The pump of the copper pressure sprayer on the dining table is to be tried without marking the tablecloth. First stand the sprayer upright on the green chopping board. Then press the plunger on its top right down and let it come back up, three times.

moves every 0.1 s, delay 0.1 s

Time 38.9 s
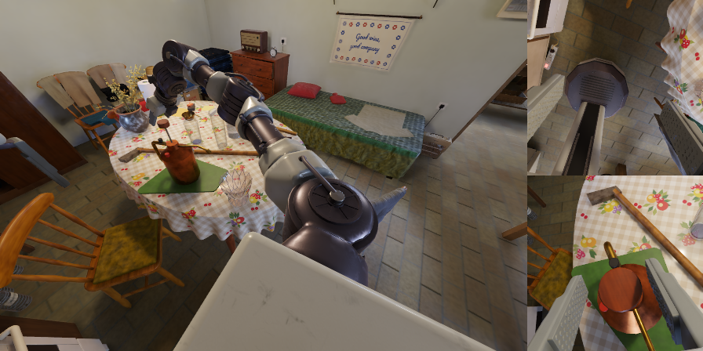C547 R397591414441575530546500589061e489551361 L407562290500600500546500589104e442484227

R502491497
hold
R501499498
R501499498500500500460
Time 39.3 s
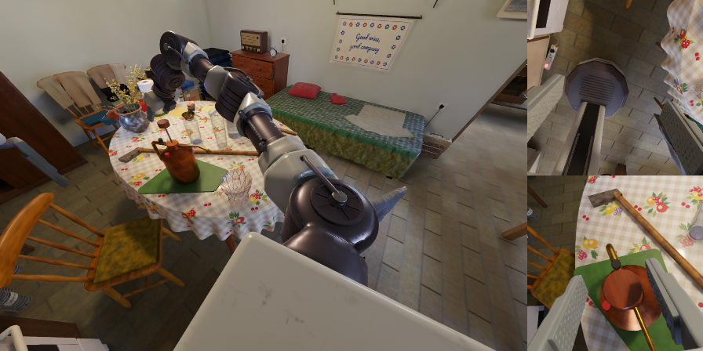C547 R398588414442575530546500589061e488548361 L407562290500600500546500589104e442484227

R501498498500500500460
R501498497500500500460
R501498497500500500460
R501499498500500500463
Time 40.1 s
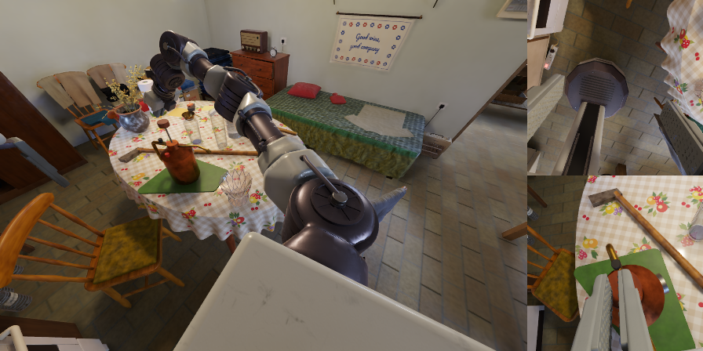C547 R397588414442576530546500589006e488548360 L407562290500600500546500589104e442484227

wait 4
R501499498
R501500499
R501501499
hold
hold
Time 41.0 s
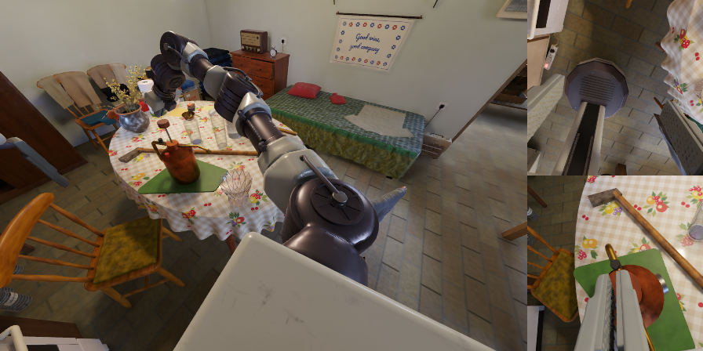C547 R398589415442576530546500589006e488548360 L407562290500600500546500589104e442484227

hold
R501507498
R501516498
R502527498
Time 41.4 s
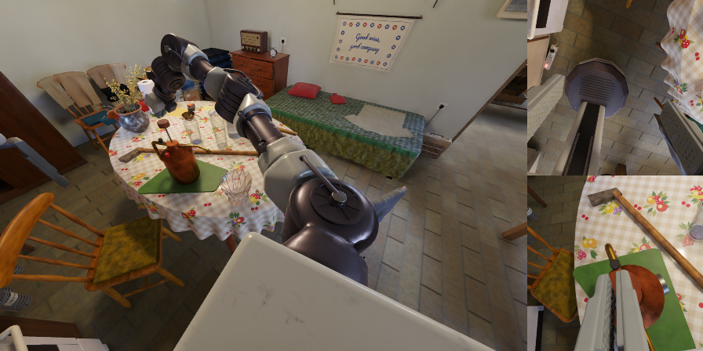C547 R397591415442576530546500589006e488549361 L407562290500600500546500589104e442484227

R502533498
R502536498
R502537498
R502534498
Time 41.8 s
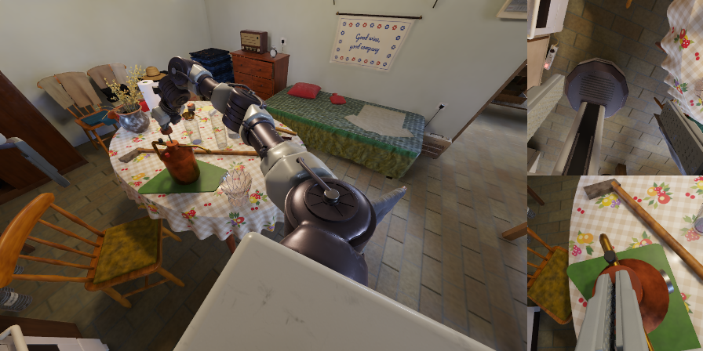C547 R397603415441575530546500589004e490557362 L407562290500600500546500589104e441484227

R502531498500500499500
R502527498
R502525499
R502523499
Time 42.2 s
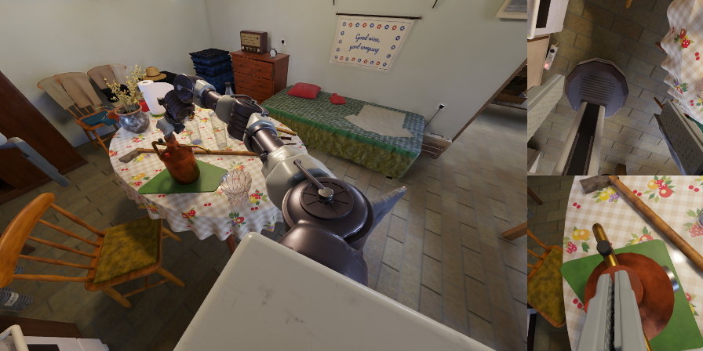C547 R397612415440574531546500589003e492563363 L407562291500600500546500589104e441484228

R502521499
R502523498
R502526498
hold
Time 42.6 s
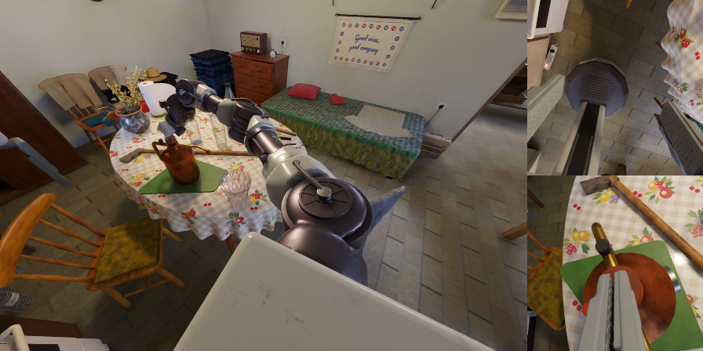C546 R396613416439573532546500589003e492566364 L406562291500600500546500589104e440484229

R503527498 L498501502
hold
hold
hold
R502518498
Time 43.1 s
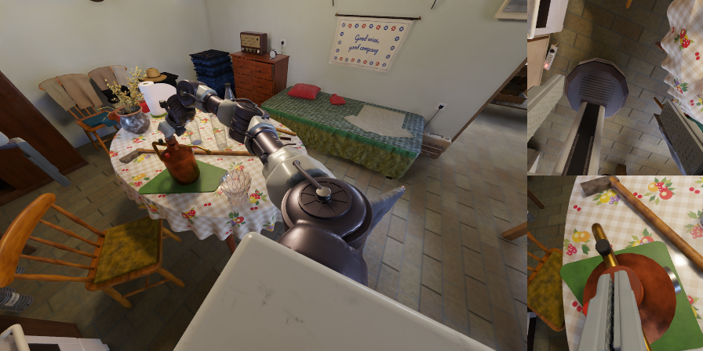C546 R396613416439572532546500589003e492566364 L406562291500600500546500589104e440485230

R502507498
R502490498
R502471498
R502457498
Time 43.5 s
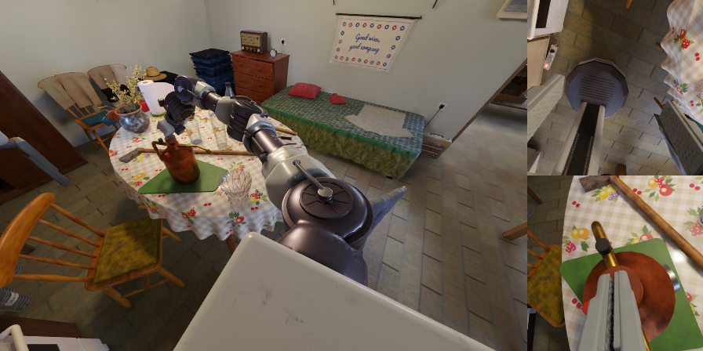C547 R397611415441575530546500589002e492563362 L407562291500600500546500589104e441484228

R502456498
R501464498
R501474498
R501485498 L500500499
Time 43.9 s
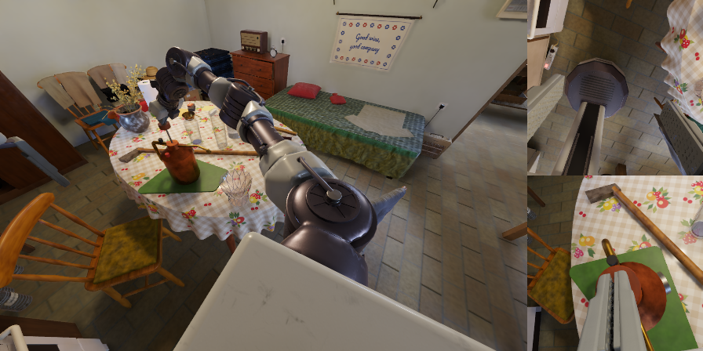C547 R397594415441575530546500589003e489553362 L407562290500600500546500589104e441484228

R501494498
R501506497
R501516497
R501526498
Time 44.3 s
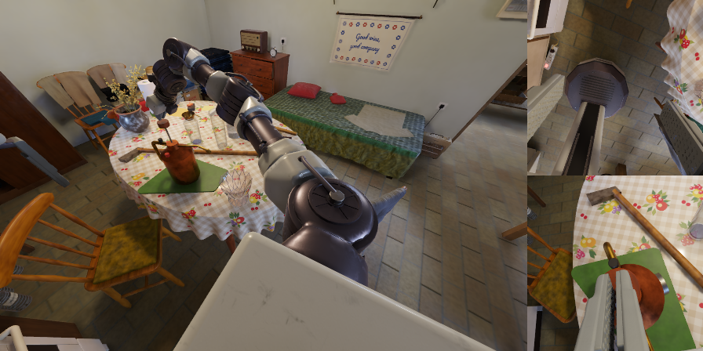C547 R398592415442575530546500589006e488551361 L407562290500600500546500589104e442484227

R502533498
R502538498
R502538498
R502534498e502513500
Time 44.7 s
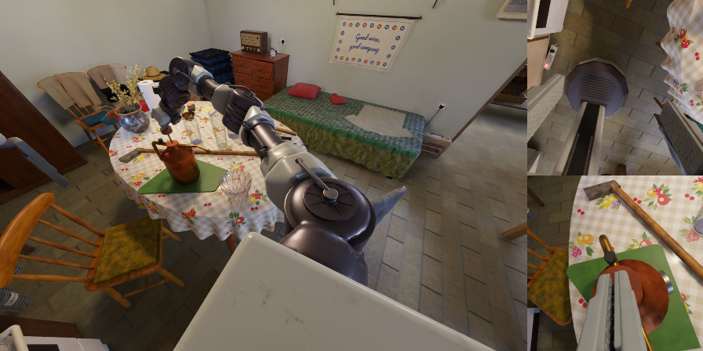C547 R397603415441575531546500589003e491559362 L407562290500600500546500589104e441484228

R502531498e500512499
R502528498
R502527498
R502524498
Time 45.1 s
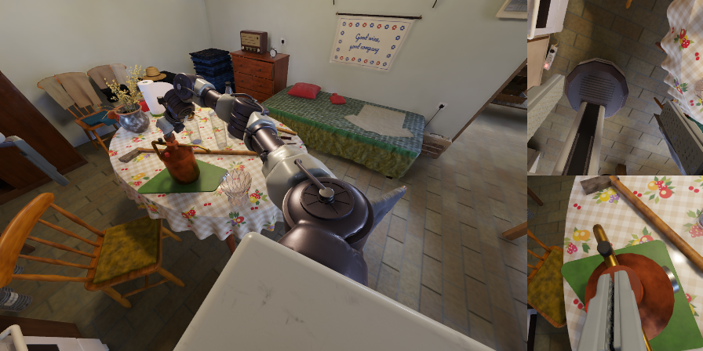C547 R397611415440574531546500589003e492563363 L407561291500600500546500589104e441484228

R502523498
R502526498
R502529498
hold
